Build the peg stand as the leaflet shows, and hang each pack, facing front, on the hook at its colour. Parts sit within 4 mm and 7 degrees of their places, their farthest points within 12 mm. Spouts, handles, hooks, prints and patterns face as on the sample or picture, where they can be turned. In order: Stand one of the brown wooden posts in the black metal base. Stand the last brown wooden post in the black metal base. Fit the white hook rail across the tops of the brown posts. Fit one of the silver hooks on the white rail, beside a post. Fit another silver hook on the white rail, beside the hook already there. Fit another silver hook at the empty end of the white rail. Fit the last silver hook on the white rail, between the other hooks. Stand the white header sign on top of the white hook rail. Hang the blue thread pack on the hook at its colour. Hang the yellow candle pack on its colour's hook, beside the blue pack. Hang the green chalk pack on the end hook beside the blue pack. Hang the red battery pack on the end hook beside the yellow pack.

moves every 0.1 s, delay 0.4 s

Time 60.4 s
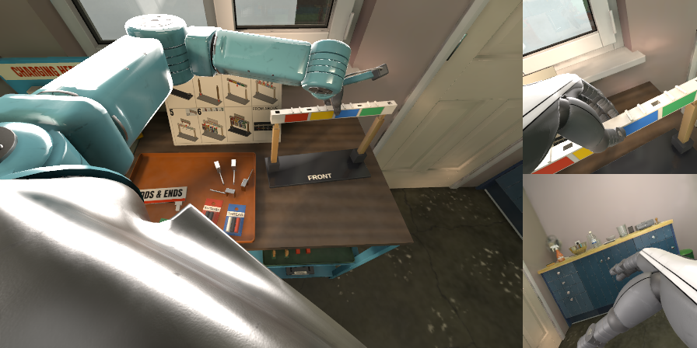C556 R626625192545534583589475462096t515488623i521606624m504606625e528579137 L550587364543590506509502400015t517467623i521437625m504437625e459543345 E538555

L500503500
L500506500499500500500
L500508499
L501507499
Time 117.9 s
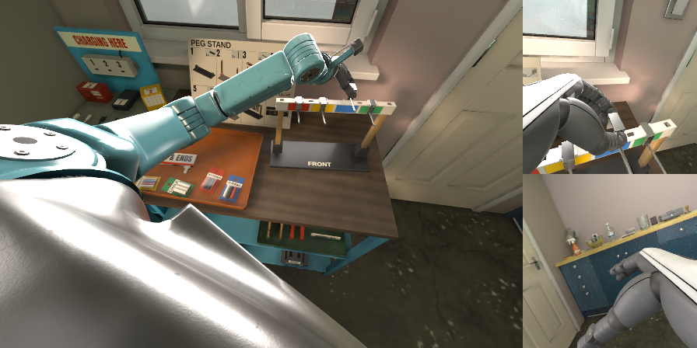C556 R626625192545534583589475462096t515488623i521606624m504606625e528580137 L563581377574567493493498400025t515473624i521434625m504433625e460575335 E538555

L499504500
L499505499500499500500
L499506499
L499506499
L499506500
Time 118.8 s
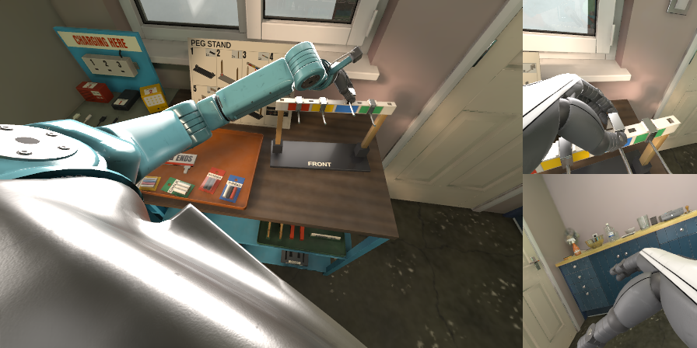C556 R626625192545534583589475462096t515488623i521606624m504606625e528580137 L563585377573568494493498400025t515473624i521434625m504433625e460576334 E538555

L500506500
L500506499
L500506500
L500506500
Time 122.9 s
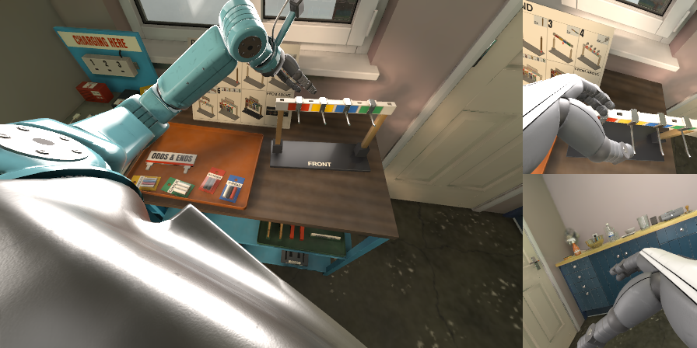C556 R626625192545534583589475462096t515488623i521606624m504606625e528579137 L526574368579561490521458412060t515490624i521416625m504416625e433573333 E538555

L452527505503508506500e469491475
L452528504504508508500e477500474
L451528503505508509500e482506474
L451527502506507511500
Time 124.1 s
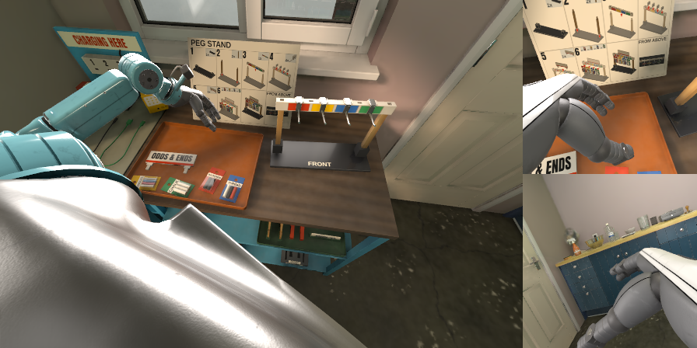C556 R626625192545534583589475462096t515488623i521606624m504606625e528579137 L463606372552582477504471404061t515491624i521416625m504415625e394570302 E538555

L456529498509506516500e494499479
L459530497509506516500e495499481
L463530497509506515500
L471529498507505512500
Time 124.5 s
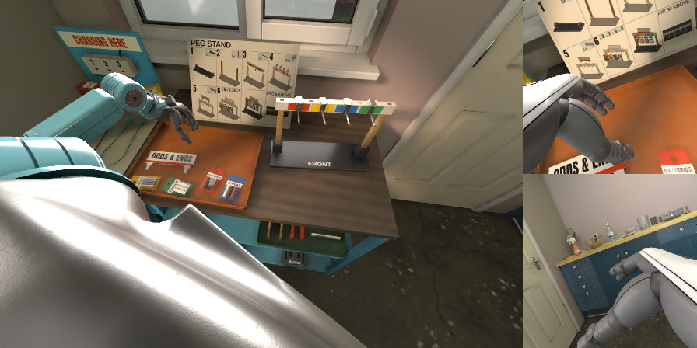C556 R626625192545534583589475462096t515488623i521606624m504606625e528579137 L442618371531594485499484401061t515491624i521416625m504415625e390571291 E538555

L480526499504503509500
L490516499502502505500
hold
hold
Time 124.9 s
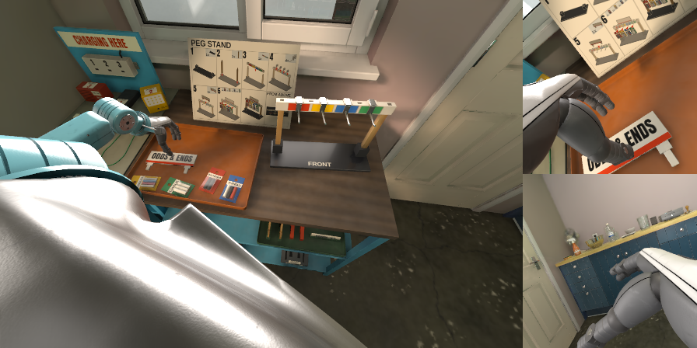C556 R626625192545534583589475462096t515488623i521606624m504606625e528580137 L424631371508600496493497400061t515491624i521416625m504415625e389572283 E538555

hold
hold
hold
hold
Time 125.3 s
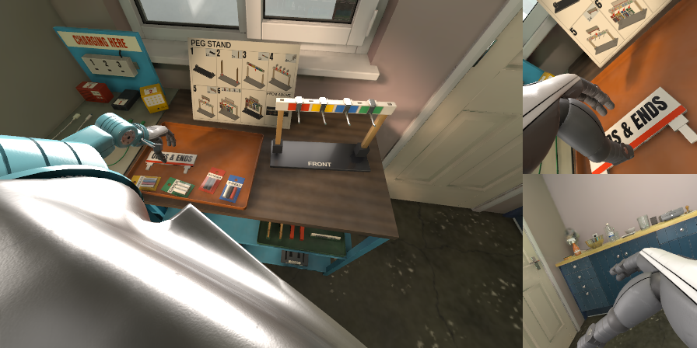C556 R626625192545534583589475462096t515488623i521606624m504606625e528579137 L418638371500600500489500401061t515491624i521416625m504415625e389573281 E538555

L500500501
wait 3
L501508500
L501516501
L501517500499501501500
L500514500
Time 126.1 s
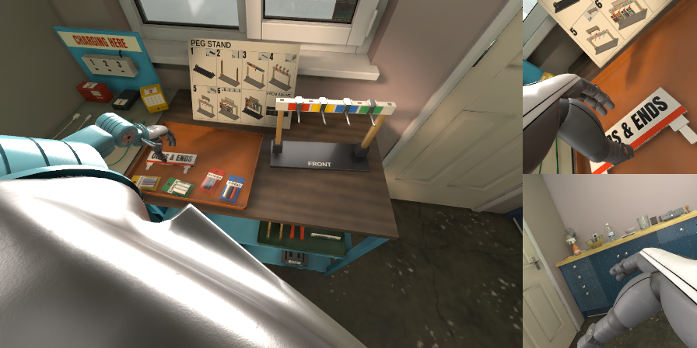C556 R626625192545534583589475462096t515488623i521606624m504606625e528580137 L418638371500600500489500401061t515491624i521416625m504415625e389573281 E538555

L500509500500500500500
L500506500
L500503500
hold
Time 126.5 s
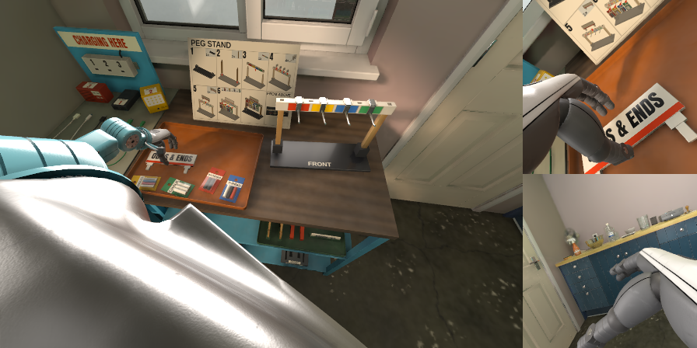C556 R626625192545534583589475462096t515488623i521606624m504606625e528580137 L419642371500600499489499401061t515491624i521416625m504415625e390575282 E538555

hold
Lt500496500i500503500m500503500
Lt500494500i500505500m500505500
Li500505500
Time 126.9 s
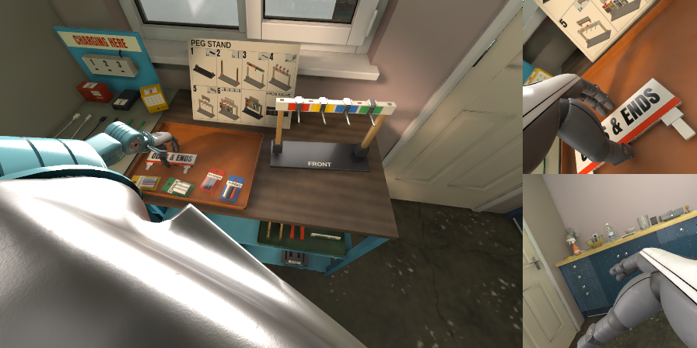C556 R626625192545534583589475462096t515488623i521606624m504606625e528580137 L419645371500600499489499401061t515491624i521416625m504415625e391576282 E538555

Lt500495500i500505500m500505500
Lt500501500i500505500m500505500
Lt500499500i500501500m501500500
Lt500493500i500503500m500501500
hold
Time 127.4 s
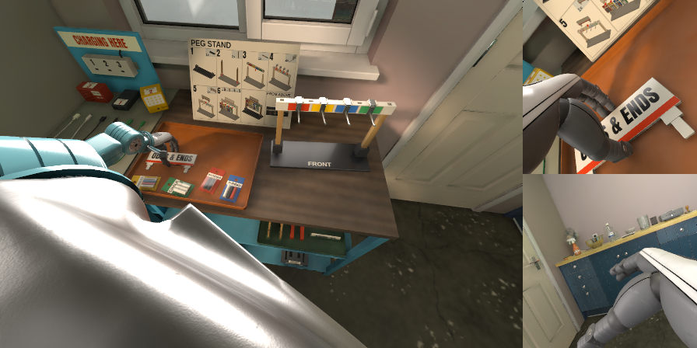C556 R626625192545534583589475462096t515488623i521606624m504606625e528580137 L419645371500600499489499401054t515487624i521419625m504419625e391576282 E538555

Lt501492499
Lt501493499i500505499m500503499
hold
Lm500504499
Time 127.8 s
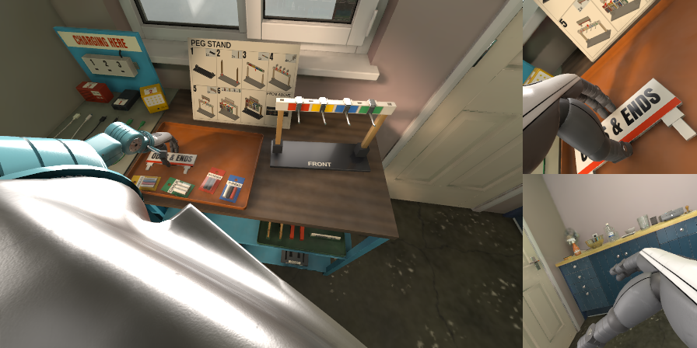C556 R626625192545534583589475462096t515488623i521606624m504606625e528580137 L419645371500600499489499401052t515488625i521422625m504421625e391576282 E538555

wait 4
L500501500
hold
hold
hold
L500500500
hold
hold
hold
L500500500
L500499500
hold
Lt500493499
Lt500494500i499504500
Lm500502500
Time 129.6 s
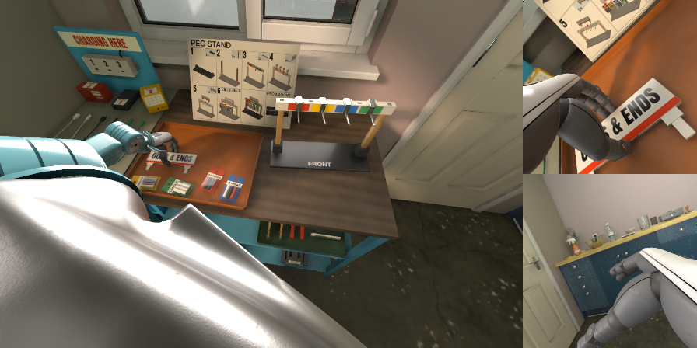C556 R626625192545534583589475462096t515488623i521606624m504606625e528580137 L419645371500600499489499401049t515486624i521422625m504422625e391576282 E538555

Lt500495500i500504500m500503500
Lt500494499i500504500
Lt500493499i500504500m500503500
L499501500t500492498i500504499
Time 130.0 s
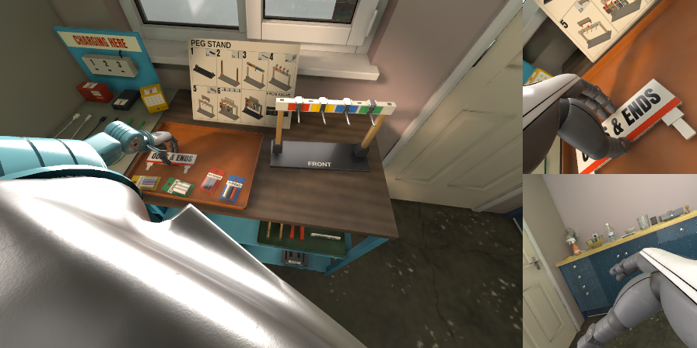C556 R626625192545534583589475462096t515488623i521606624m504606625e528580137 L419645371500600499489499401041t516480624i521425625m504424625e391576282 E538555

L499500500t500491498i500505499
L500497500t500489498m500503499
L500493500i500506499m500504499
L500485500t501487498i500507499
L500478500
L501480500t501485497i500508498m500505499
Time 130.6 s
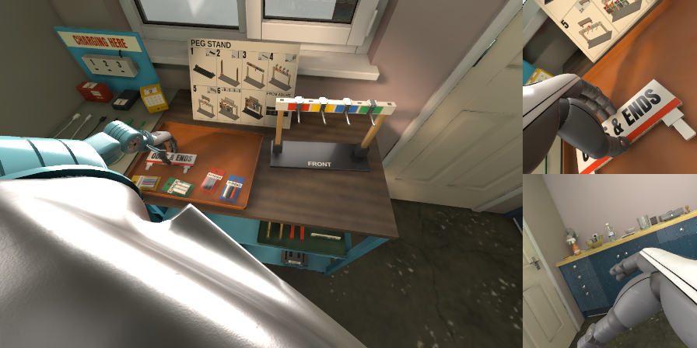C556 R626625192545534583589475462096t515488623i521606624m504606625e528580137 L419644371500600499489499401039t515480624i521428625m504425625e391576282 E538555

L500489500
Lt502483496i500510498m500506498
hold
Lt502481496i500511498m500507498
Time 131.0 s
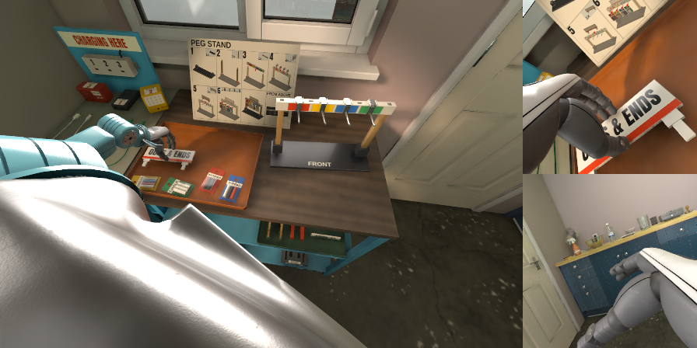C556 R626625192545534583589475462096t515488623i521606624m504606625e528580137 L419638371500600499489499401039t515479624i521427625m504425625e389574282 E538555

L502498500
L508489500504500500500t502479495i499512497m500508498
L517478500508499499500
L529472500511499499500
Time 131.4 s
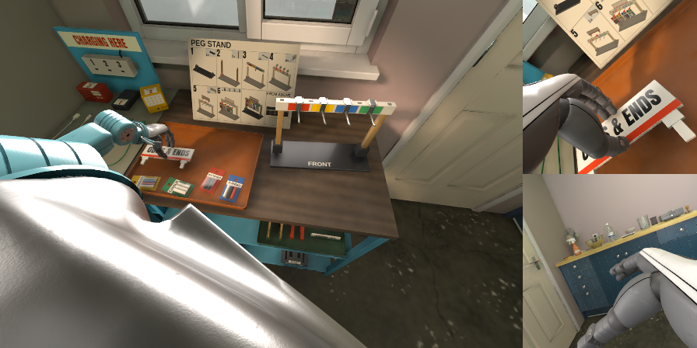C556 R626625192545534583589475462096t515488623i521606624m504606625e528579137 L419636371500600499489499401039t515479624i521427625m504424625e389573281 E538555

L539469501512499499500
L546470502513499499500
L548471503514499498500
L549472502514498498500e521524506
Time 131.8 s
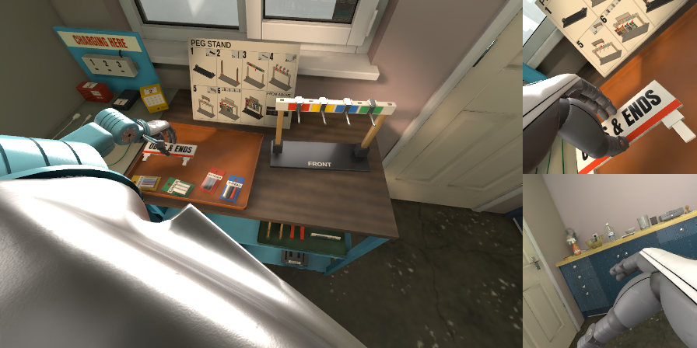C556 R626625192545534583589475462096t515488623i521606624m504606625e528580137 L423630371500600507490507401038t514479624i521428625m504424625e389574279 E538555

L549472502513498498500
L549472502513499499500
L548472502513499499500
L548471501513498498500
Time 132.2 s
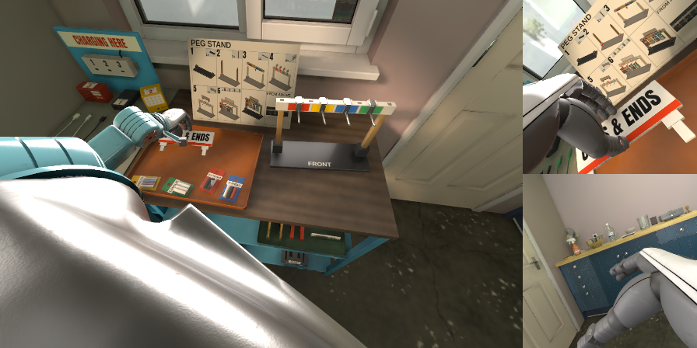C556 R626625192545534583589475462096t515488623i521606624m504606625e528580137 L442618373502597526492526404038t514479624i521428625m504424625e395583277 E538555

L547471501513498497500
L547470501513498497500
L547470500513498498500
L548470499514499498500
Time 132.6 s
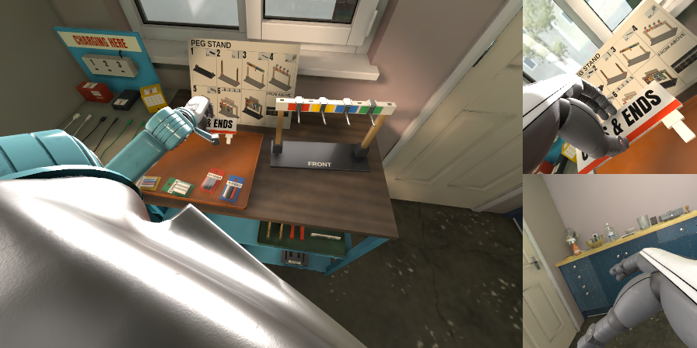C556 R626625192545534583589475462096t515488623i521606624m504606625e528580137 L463606374503590543495543410038t514479624i521428625m504424625e406593283 E538555

L548471499514499498500e543512514
L548473499515499498500e543509512
L548475498516499498500e543507509
L550477498517500498500e541505506
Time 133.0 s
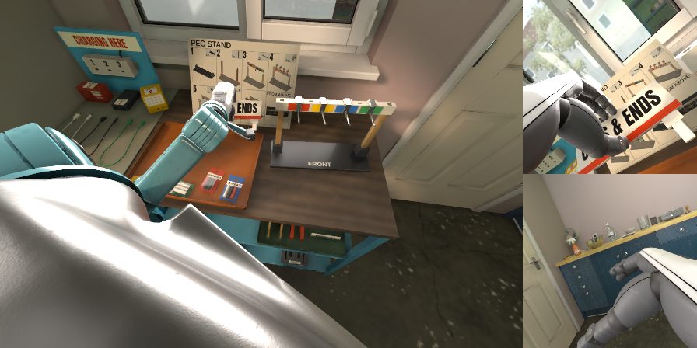C556 R626625192545534583589475462096t515488623i521606624m504606625e528580137 L480595375504582558499558418038t514479624i521428625m504424625e424603289 E538555

L552479498517500498500e540502505
L553483498518500499500e538499505
L553487498519500500500e534496508
L553490498520501500500e528491519
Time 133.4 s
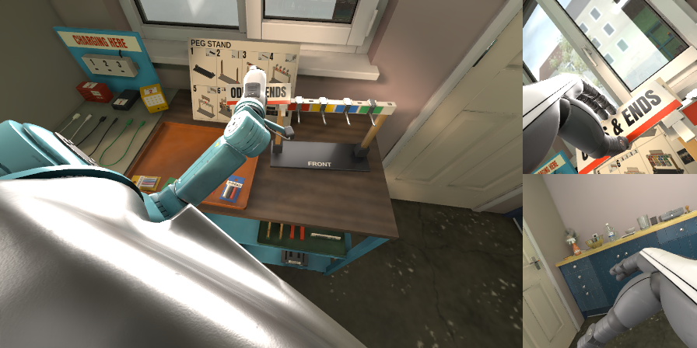C556 R626625192545534583589475462096t515488623i521606624m504606625e528579137 L503581375505565576503576435038t514479624i521428625m504424625e442607294 E538555

L553492498520501500500e525486528
L551495499520501501500e527483528
L548498499519501501500e532483519
L543502499518501501500
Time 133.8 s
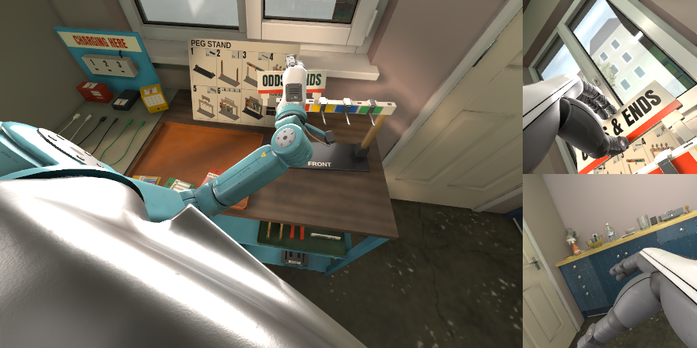C556 R626625192545534583589475462096t515488623i521606624m504606625e528580137 L525574374505543590504590457038t514479624i521428625m504424625e458607297 E538555

L537506500516500501500
L527510500512500501500
L516512500509501500500
L507509500
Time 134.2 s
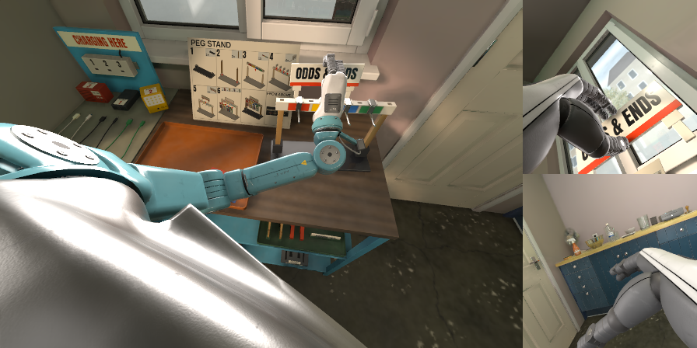C556 R626625192545534583589475462096t515488623i521606624m504606625e528579137 L544571374506519598503598481038t514479624i521428625m504424625e471600307 E538555

hold
hold
hold
L498504501500500501500
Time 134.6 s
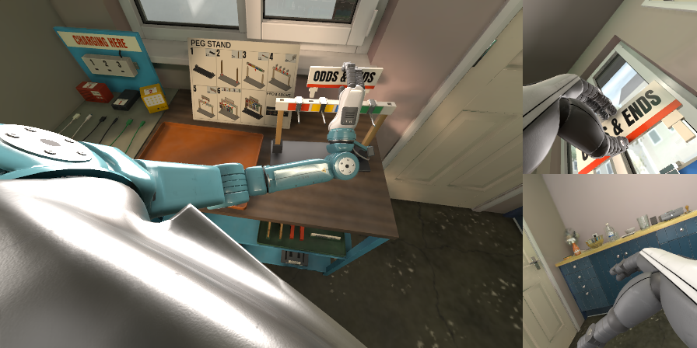C556 R626625192545534583589475462096t515488623i521606624m504606625e528580137 L556574374506499600502600501038t514479624i521428625m504424625e482595308 E538555

L498507501
L499507500
L500504500
L500503500
L500504500
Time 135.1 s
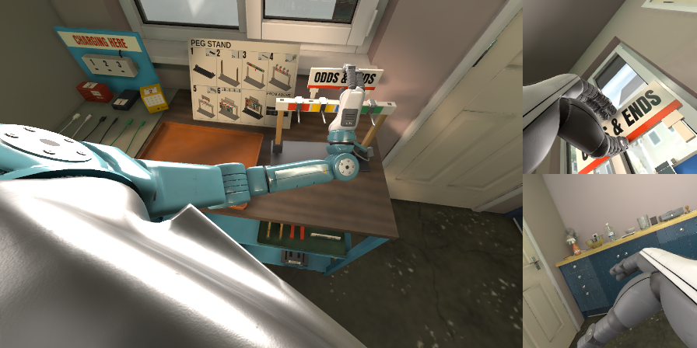C556 R626625192545534583589475462096t515488623i521606624m504606625e528580137 L556575374507499600502600501038t514479624i521428625m504424625e482595308 E538555

L500505500
L500505500
L500504500
hold
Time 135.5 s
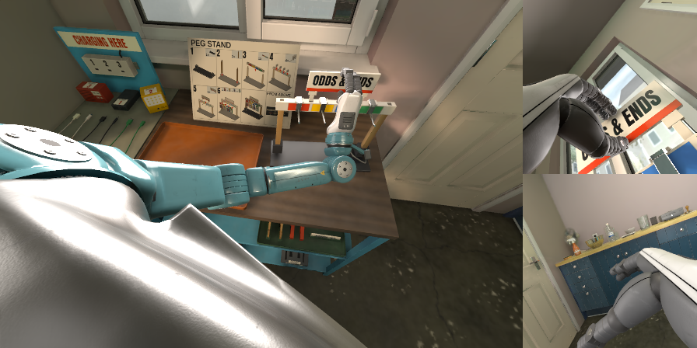C556 R626625192545534583589475462096t515488623i521606624m504606625e528579137 L556577374507499600501600501038t514479624i521428625m504424625e482595308 E538555

hold
L500500500501500500500
hold
hold
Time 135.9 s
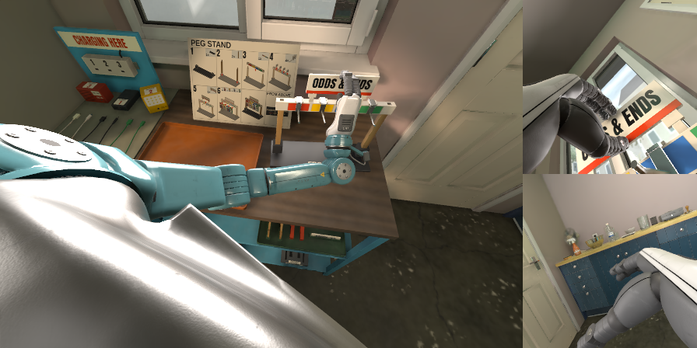C556 R626625192545534583589475462096t515488623i521606624m504606625e528580137 L556579374507499600502600501038t514479624i521428625m504424625e483595308 E538555

L500501500
L500503501
L500506501
L500508500
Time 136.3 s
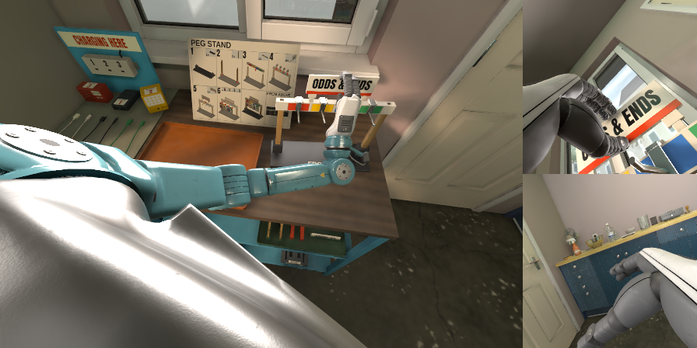C556 R626625192545534583589475462096t515488623i521606624m504606625e528579137 L556579374507498600502600502038t514479624i521428625m504424625e483595308 E538555

L500508500
L500507500
hold
hold
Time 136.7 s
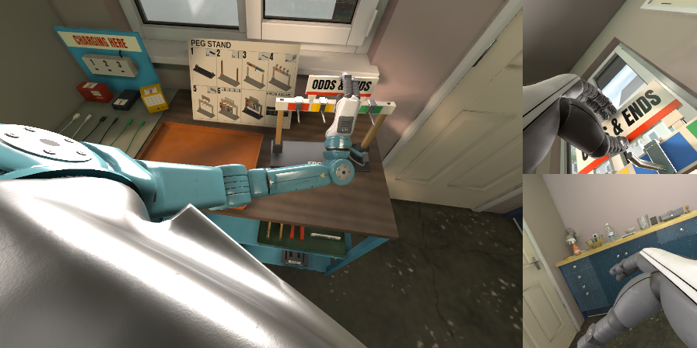C556 R626625192545534583589475462096t515488623i521606624m504606625e528580137 L556580374507498600502600502038t514479624i521427625m504424625e483595308 E538555

hold
L500501501
L500500501499500500500i500513497
Lt502486496i500509498m501506498
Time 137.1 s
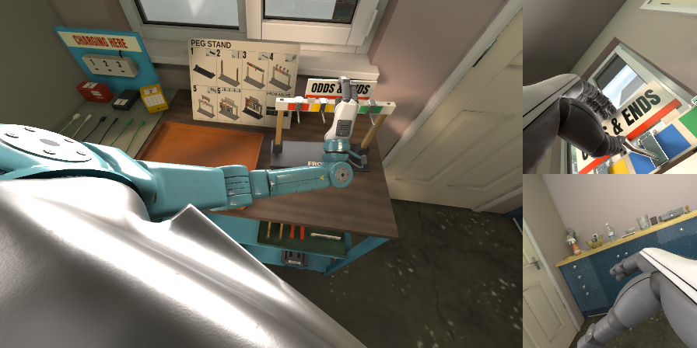C556 R626625192545534583589475462096t515488623i521606624m504606625e528580137 L556582374507497600502600502038t514479624i521427625m504424625e484595307 E538555

L500500501t501496499i500502499m501502499
Lt501504500i500497500m500499500
Lt501505500i500496500
Lt500506500
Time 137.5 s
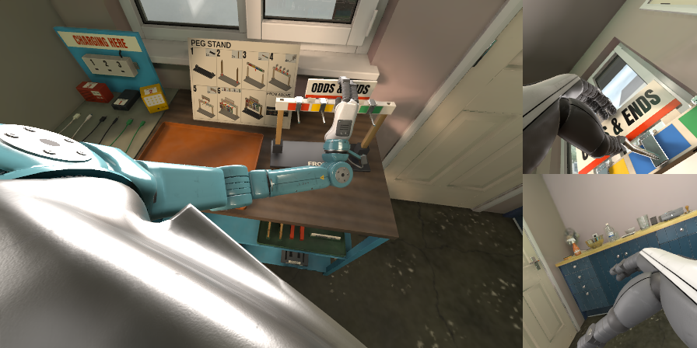C556 R626625192545534583589475462096t515488623i521606624m504606625e528580137 L556582374507498600502600502038t514479624i521427625m504424625e484595307 E538555

Lt500504500
Lt500501500
hold
hold
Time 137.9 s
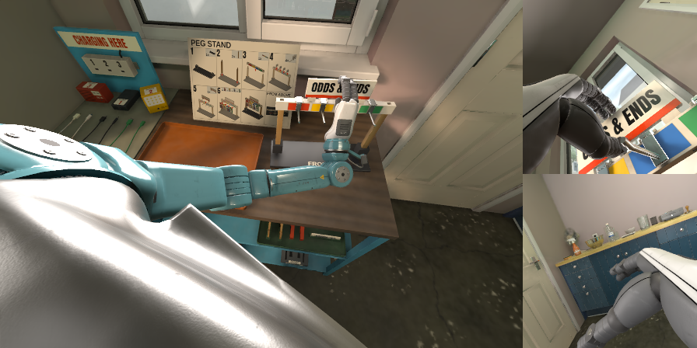C556 R626625192545534583589475462096t515488623i521606624m504606625e528579137 L556582374507498600502600502043t515482624i521424625m504423625e484595307 E538555

hold
L499500494
L499499489499501501500
L498498484494503504500
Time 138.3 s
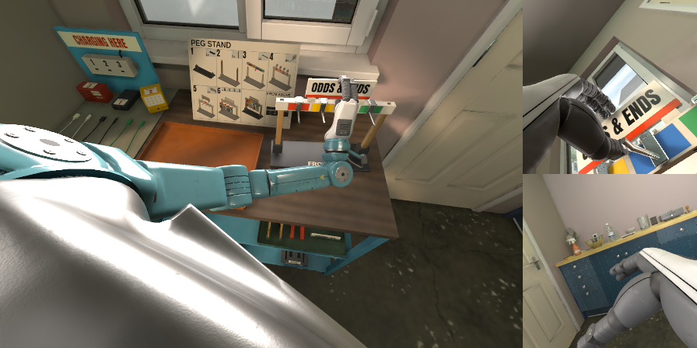C556 R626625192545534583589475462096t515488623i521606624m504606625e528579137 L556582374507498600502600502046t515484624i521423625m504423625e484595307 E538555

L496496482490505507500
L494495483487506509500
L494495487485506509500
L494496490484506510500
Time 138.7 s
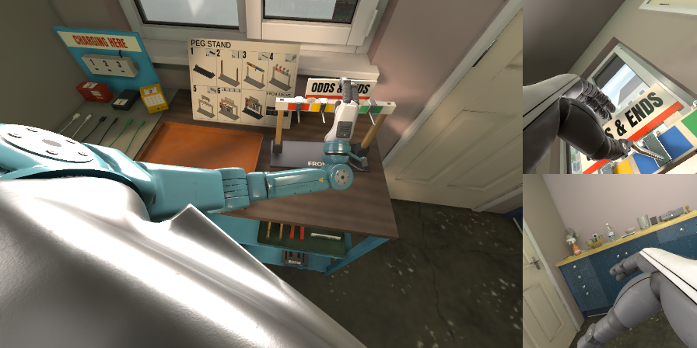C556 R626625192545534583589475462096t515488623i521606624m504606625e528579137 L556582371508500600500600500046t515484624i521423625m504423625e482596306 E538555

L494497492485506511500t500503500i500497500m500497500e481505499
L493498492485506511500t500507500i500493500m500493500e484502503
L493499493485506512500e487501503
L492500494485506512500e490500502
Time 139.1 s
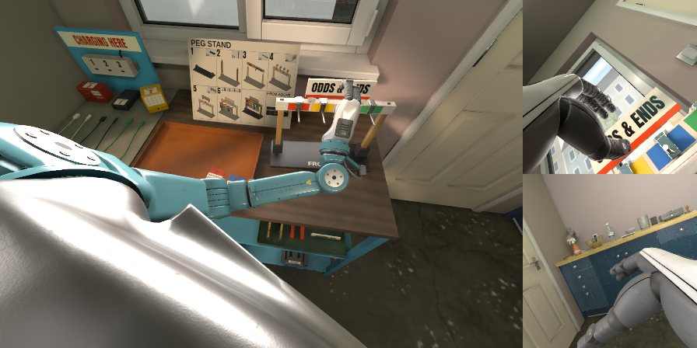C556 R626625192545534583589475462096t515488623i521606624m504606625e528579137 L554581365514521597487597480046t515484624i521423625m504423625e472602303 E538555

L492501494485506512500e492499504
L491502494486506513500
L490503495486506513500
L489504494486507513500
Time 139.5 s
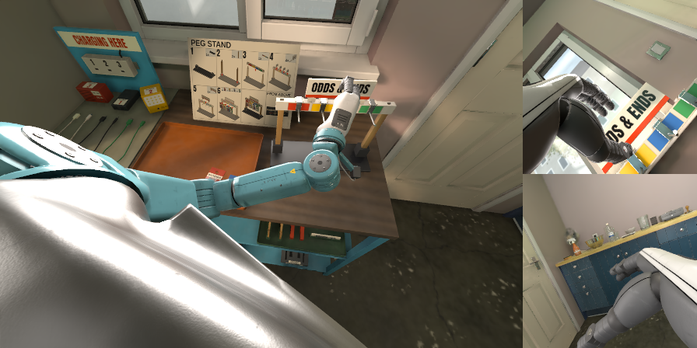C556 R626625192545534583589475462096t515488623i521606624m504606625e528579137 L551582361517544588469587462058t515489624i521417625m504417625e465603303 E538555

L488505493486508513500
L486508493487509513500
L485509493487509512500
L483511493487510511500
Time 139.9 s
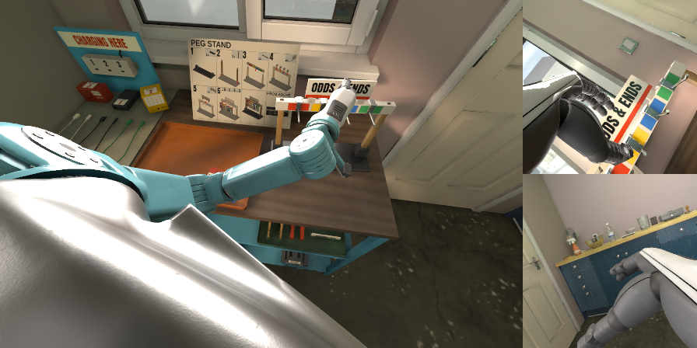C556 R626625192545534583589475462096t515488623i521606624m504606625e528580137 L547583359515564575451571449059t515490624i521416625m504416625e462602305 E538555

L481512492487511511500
L477515491487511511500
L475517491487512510500e472491511
L473519491487513509500
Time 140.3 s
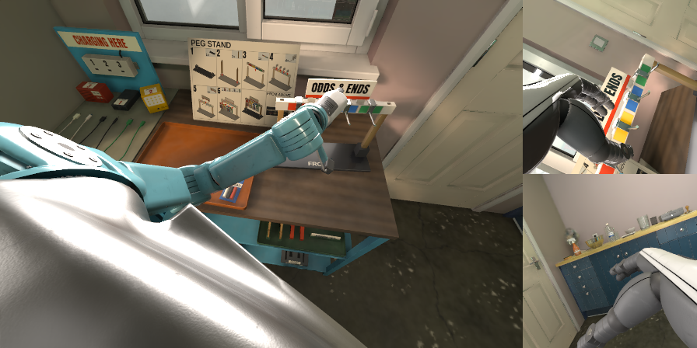C556 R626625192545534583589475462096t515488623i521606624m504606625e528580137 L541587355510579560433550446059t515490624i521416625m504416625e459600310 E538555

L471520491487514508500
L470521491488515507500
L468521491488515506500
L466522491488516506500
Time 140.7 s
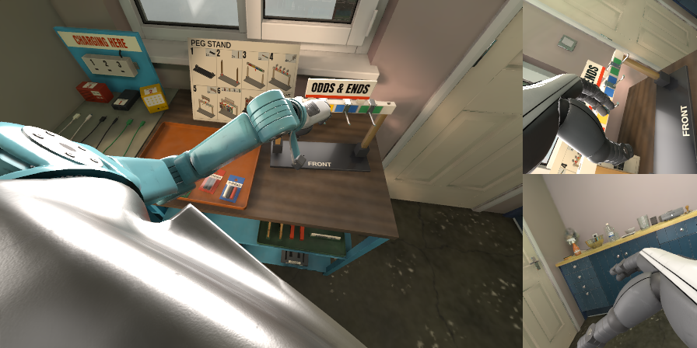C556 R626625192545534583589475462096t515488623i521606624m504606625e528579137 L531594351506590543418529451059t515490624i521416625m504416625e449597314 E538555

L465522491488516505500
L465522491488516504500
L464522492488516503500
L464523493488516503500e467479492
